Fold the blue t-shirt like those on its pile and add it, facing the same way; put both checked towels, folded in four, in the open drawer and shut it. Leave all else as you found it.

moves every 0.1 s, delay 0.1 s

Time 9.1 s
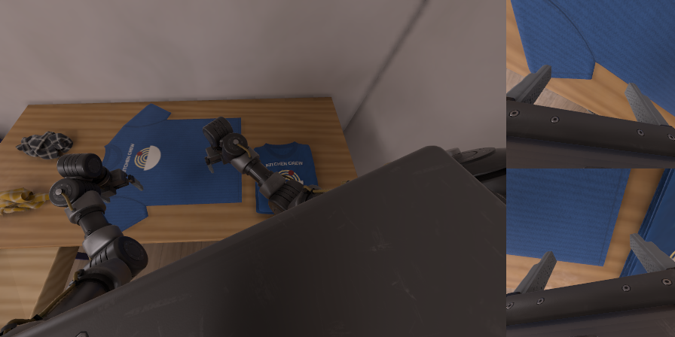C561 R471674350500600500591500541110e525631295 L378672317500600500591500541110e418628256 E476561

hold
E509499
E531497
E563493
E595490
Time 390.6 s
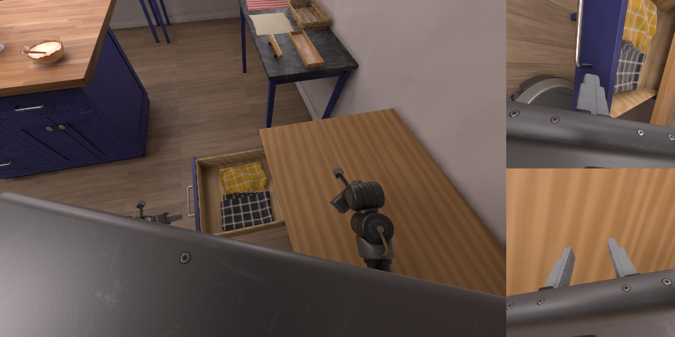C560 R579667317514592535575467557050e577639224 L420705310557571542577436504000e375616233 E512560

Re495520507 Le492511493
Re496520508 Le492511494
Re497520509 Le492510495
Re498519509 L500500500e492510495
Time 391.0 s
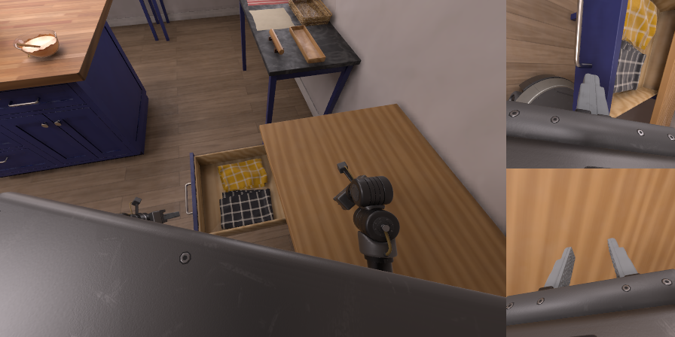C560 R579658317514592536575467557050e575640227 L420696310557571542577436504000e371612230 E512560

Re498517509 Le494509496
Re498514507 Le495508497
R500501500e499511506 L500501500e496506498
Re500507504 Le497504499
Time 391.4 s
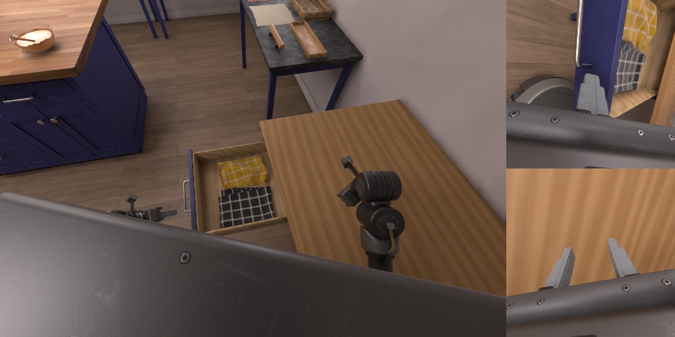C560 R579653317514593535575467557050e574640230 L420690310557571542577436504000e369610228 E511560

hold
L500500500
hold
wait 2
L507515496501501497500
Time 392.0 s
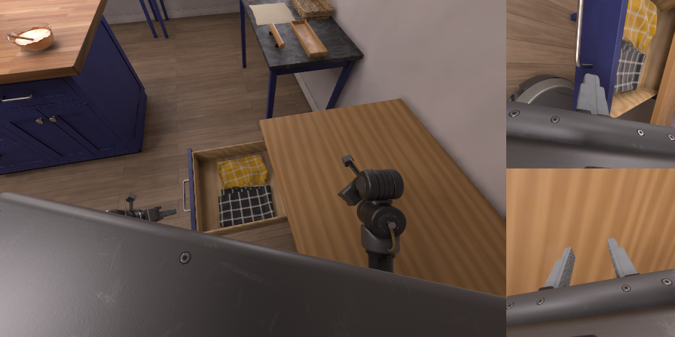C560 R579653317514593535575467557050e574641231 L420690310557571542577436504000e369610228 E511560

L514528493501501495500
L516528494501501494500
L515522497501501494500
L515516500501501496500
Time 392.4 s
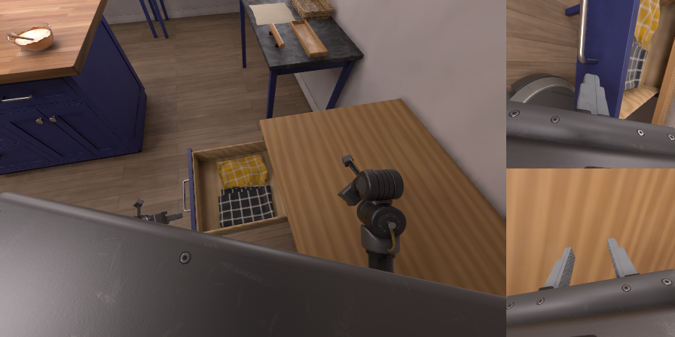C560 R579653317514593535575467557050e574641231 L426700308563566542572430502000e375617230 E511560

L515511502501500497500
L515507503500500498500
L516505503500500498500
L518503503501501497500
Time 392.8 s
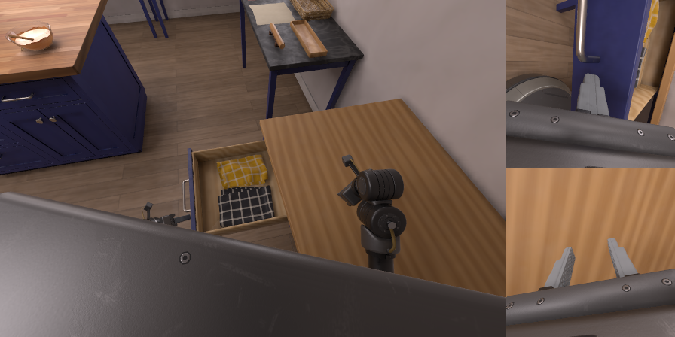C560 R579653317514593535575467557050e574641231 L433705309566562542568427501000e380621232 E512560

L521501504501501495500
L529502505501501494500
L533502506501501495500
L535502506501501495500
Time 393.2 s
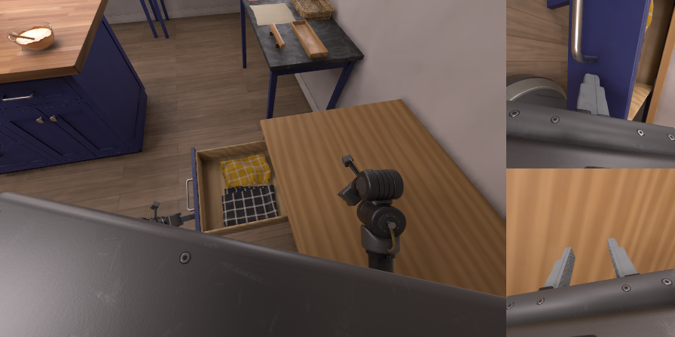C560 R580652317514592535575467557050e575641231 L440705310570557542563423499000e385624235 E512560

L536502506501501494500
L535501506501501495500
L536501506501502495500
L537501506501502495500
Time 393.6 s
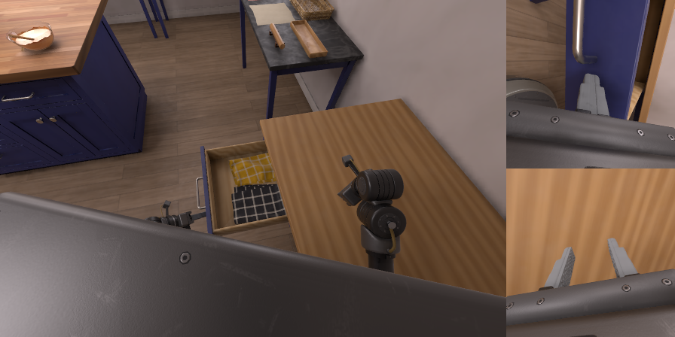C560 R580652317514592535575467557050e575641231 L454705313576550542557418496000e391629237 E512560

L538501506500501494500
L538500506500501494500
L538500506501501495500
L538500506501501495500
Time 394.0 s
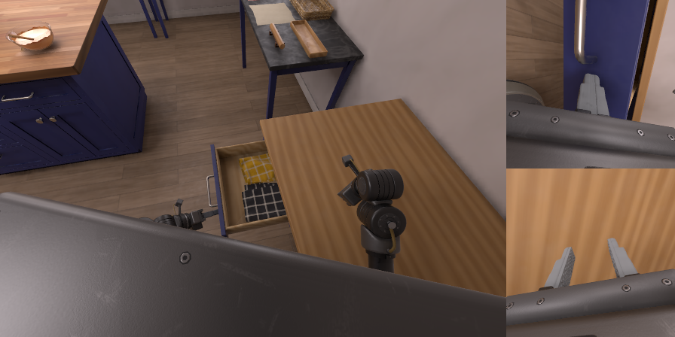C560 R580653317514592535575467557050e575641231 L464705315579545542551414495000e398633241 E511560

L538500506501502494500
L537499506501502494500
L537499505501501495500
L537499505500501495500
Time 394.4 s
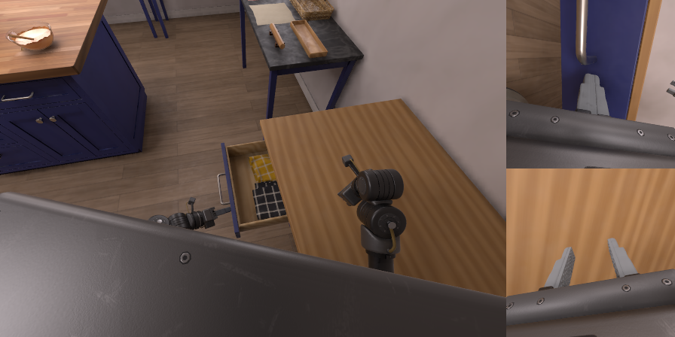C560 R580652317514592535575467557050e575641230 L478705318583537542544410493000e406636245 E511560

L537499505500502494500
L538499505500503494500
L539499505499503495500
L538499505499502495500
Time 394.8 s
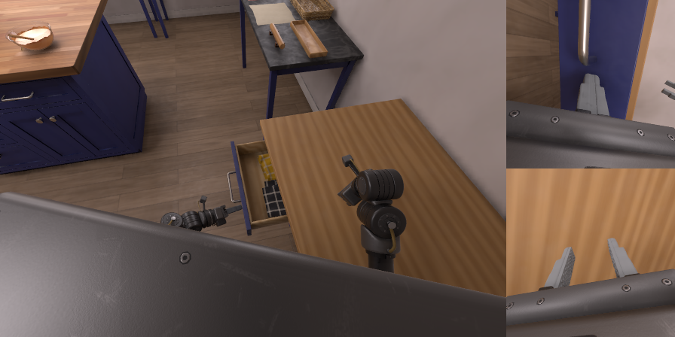C560 R580652317514592535575467557050e575641231 L491705320586531540537407492000e414639251 E512560

L537499505499502495500
L537499505499503495500
L535499504499503494500
L532498504499502494500
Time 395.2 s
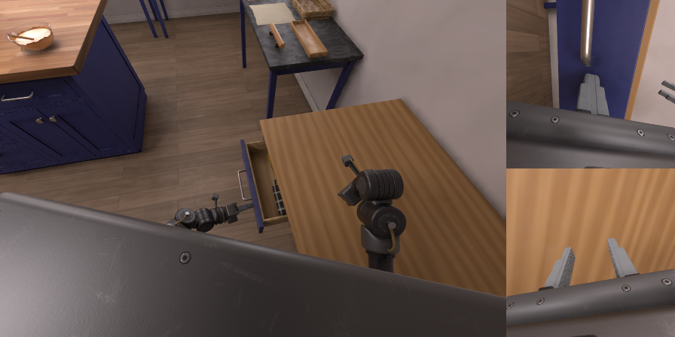C560 R580652317514592535575467557050e575641231 L501706323589526537531405491000e422640259 E512560

L529498503499502495500
L527498502500502496500
L525498502
L523498502499501498500
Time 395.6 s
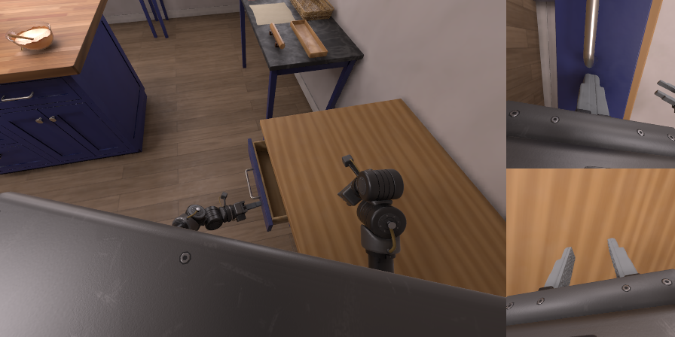C560 R580652317514592535575467557050e575641230 L510706324591520536525404491000e429640265 E512560

L521498501499502498500
L519498501500502498500
L518498500500501498500
L515498500
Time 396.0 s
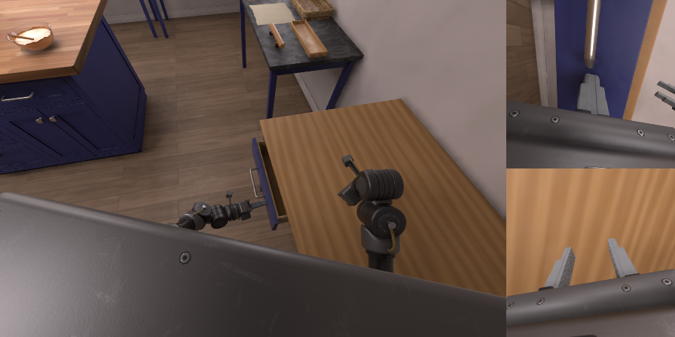C560 R580653317514592535575467557050e575641230 L514706325592519535523403491000e432640269 E511560

hold
L509498499499501499500
hold
hold
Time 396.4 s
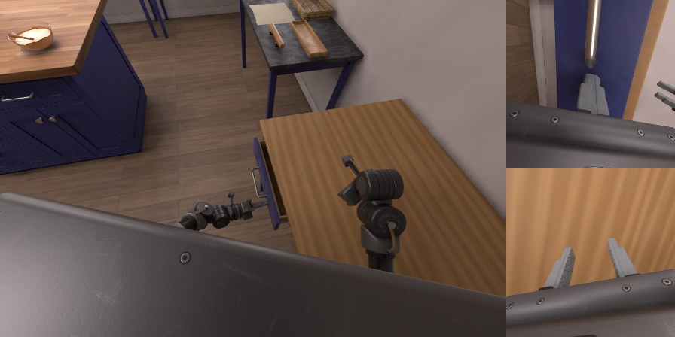C560 R580653317514592535575467557050e575641230 L515706325592518534522403491000e433640270 E511560

L515498500
L522498501
L525498502
L524498501
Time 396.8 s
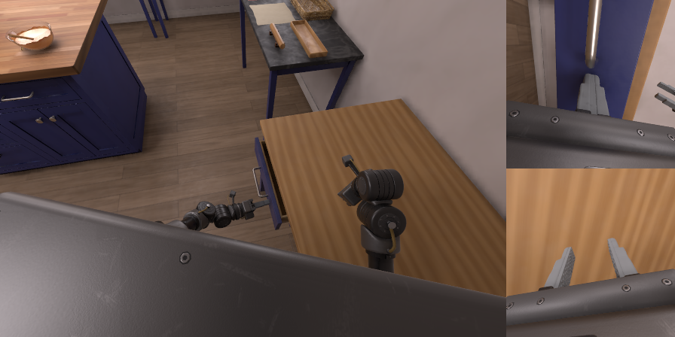C560 R580652317514592535575467557050e575641231 L519706326592518534522403492000e437639272 E512560

L522498501
L521498501
L521498501
L520498500
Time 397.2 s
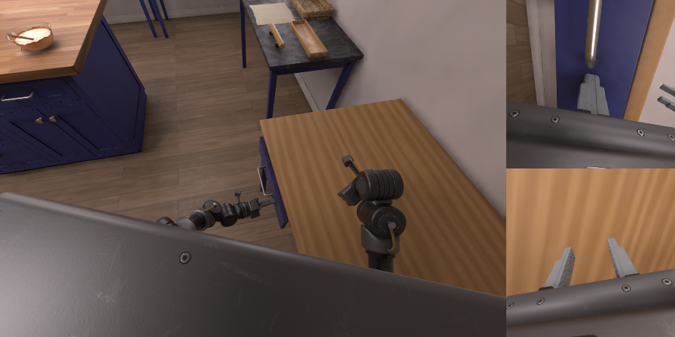C560 R580652317514592535575467557050e575641231 L524706327592518534522403492000e441639274 E512560

L519498500
L518498500
L517498500
L516498500
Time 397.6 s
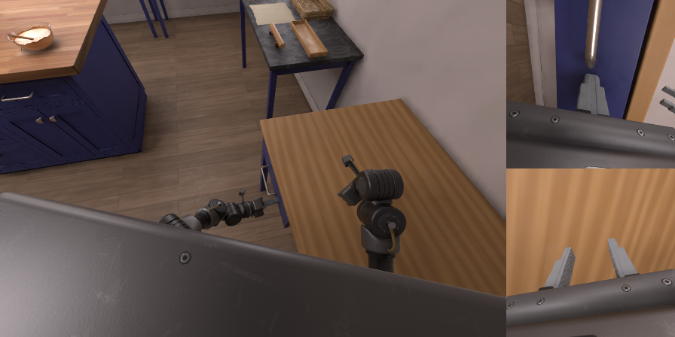C560 R580653317514592535575467557050e575641230 L528706328592518534522403492000e444638276 E511560

L516498500
L518498500
hold
L518498500
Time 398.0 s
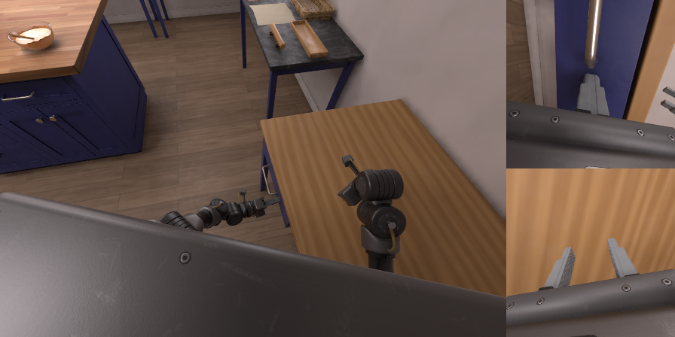C560 R580652317514592535575467557050e576641231 L529706328592517534522403491000e446637277 E512560

hold
hold
L510497498
L501497497
L490496494
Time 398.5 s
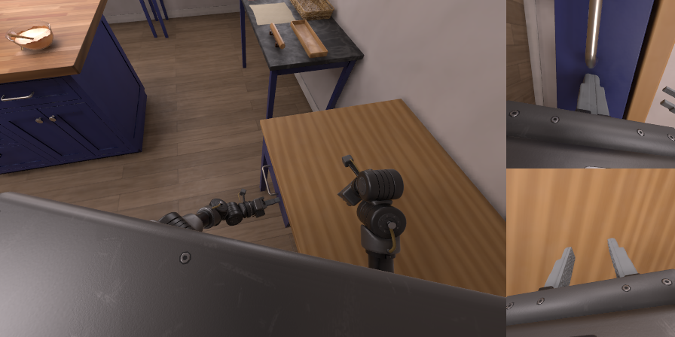C560 R579653317514593535575467557050e574641230 L527705327592518534522403492000e442638275 E512560

L477496492500500500520
R498499499 L464496492500498505500
R497499501 L459492493500497510540
L457487492500497512500
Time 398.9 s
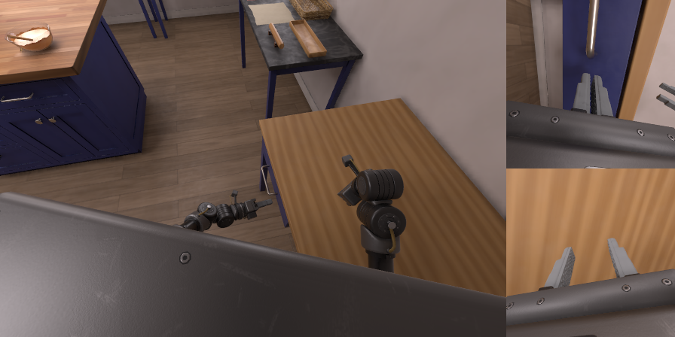C560 R579653317514593535575467557050e575641231 L514703324590525536530405492019e430641260 E512560

L458484492500497512539
L462482493500497512500
L465481494499497512527
R500500499 L466479495498497512500
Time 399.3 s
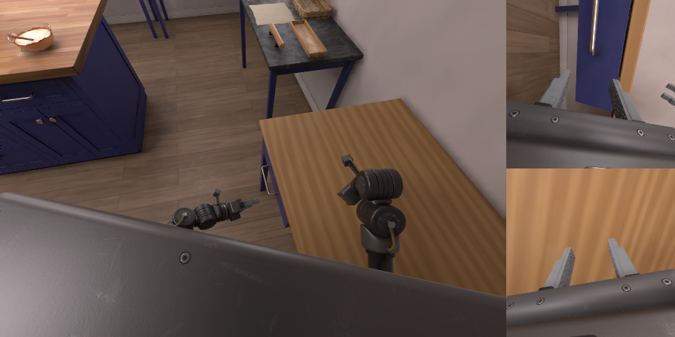C560 R579653318514593535575467557050e574641231 L495694321580544540550413496075e415639243 E511560

R501500499 L468478495498498513521e471491482
L470476495498498513500
L471474496498498512521
L473472497498498512500
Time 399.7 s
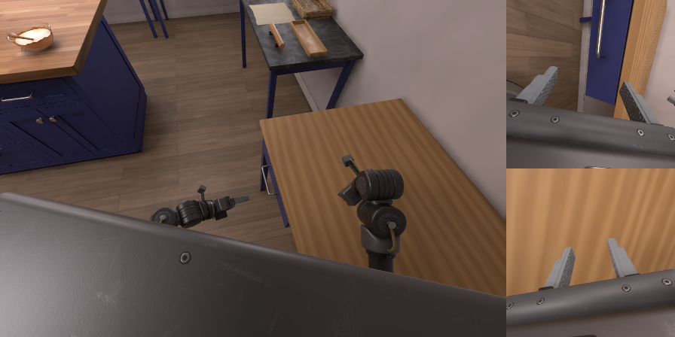C560 R579652317514593535575467557050e574641231 L481683319569561540566425501110e403635237 E511560

L476473497498498512500
L486483499499499507500
L495495500500499502500
hold
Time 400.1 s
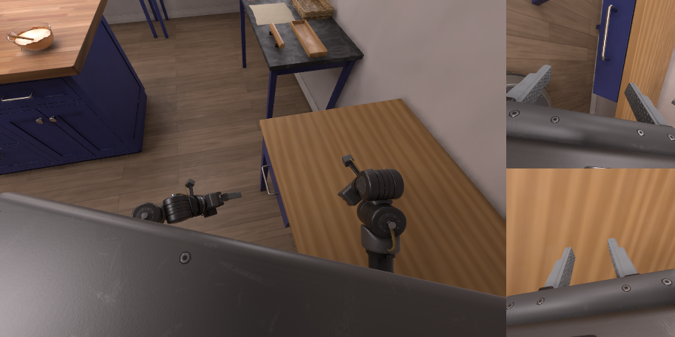C560 R579652317514593535575467557050e574641231 L476678318562567541572431503109e398632237 E512560

L501500500
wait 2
E494499
E477497
E450494
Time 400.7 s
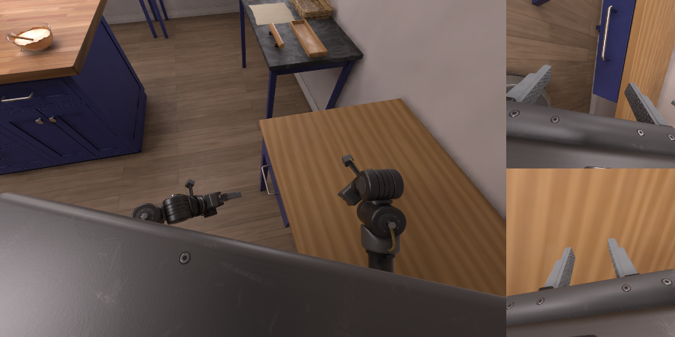C559 R577653320513593536573467559050e574641233 L473678318561567543572431505109e398632234 E510560

E419491
E391487
E367484
E351482
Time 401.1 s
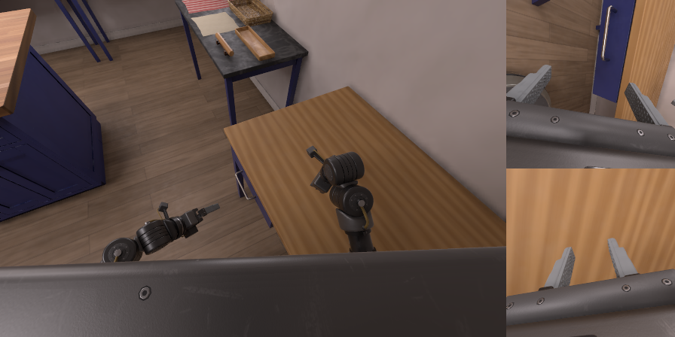C557 R543653340500593538549467581050e570641258 L446678303543567561566431529109e403633199 E490558

E341481
E339480
E345481
E359483
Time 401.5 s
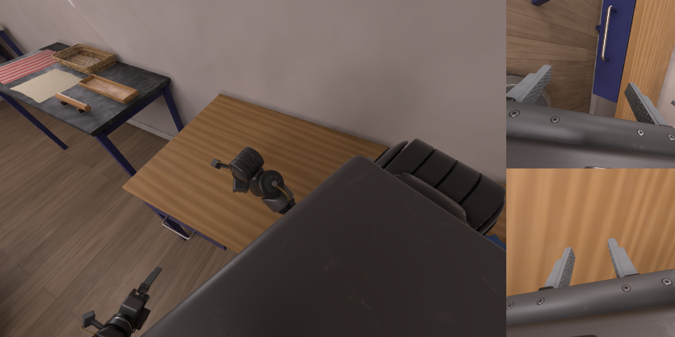C552 R455655339473593527478467592050e531643299 L411680245488567573527431567109e454635140 E446552

E380485
E408489
E439493
hold
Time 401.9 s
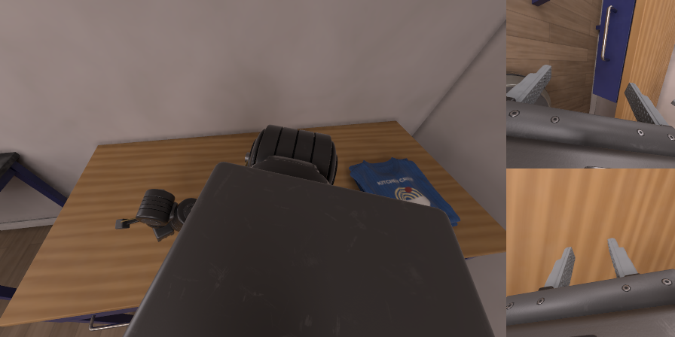C548 R411656308464593513440467573050e498644306 L414681204457567561495431572109e498636129 E420549

hold
hold
hold
hold
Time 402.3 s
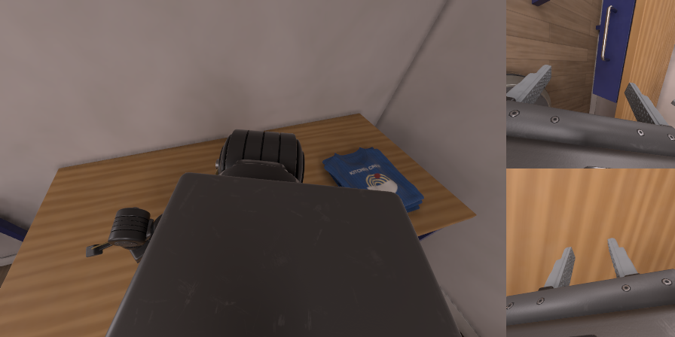C548 R408656304464593511437467570050e495644305 L415681200454567559491431572109e503636129 E417549

hold
hold
hold
hold
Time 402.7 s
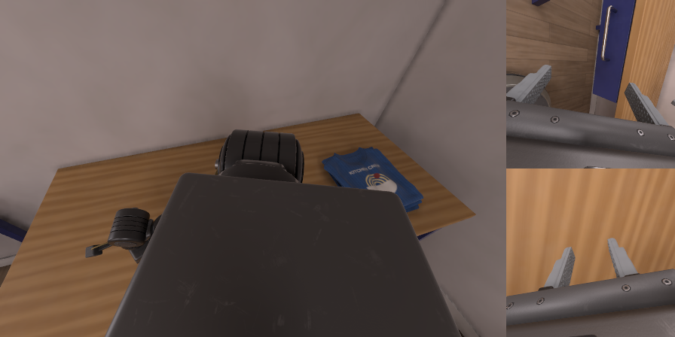C548 R408656304464593511437467570050e495644305 L415681200454567559491431572109e503636129 E417549

hold
hold
hold
hold
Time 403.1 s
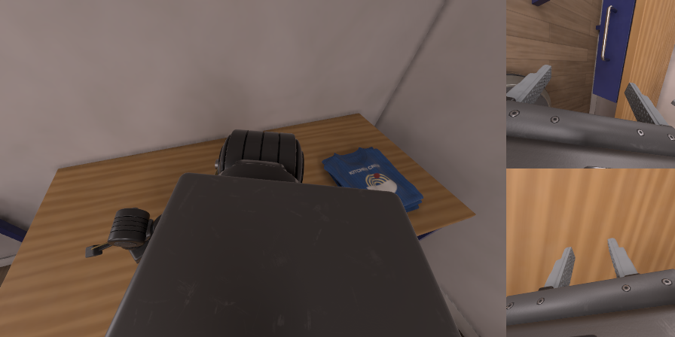C548 R408656304464593511437467570050e495644305 L415681200454567559491431572109e503636129 E417549

done
